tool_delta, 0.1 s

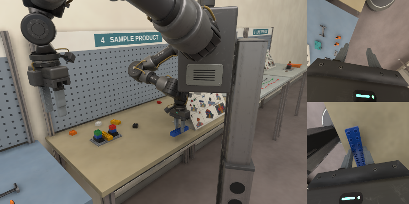R 133 522 1044, 0 100 0, -68 0 73, 31. L -275 195 527, 0 100 0, 83 0 -56, 54. Base. Camera 575, -1 32 95, 100 3 0

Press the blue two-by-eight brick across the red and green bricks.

R518517494500500500470 L500500500 B500500500
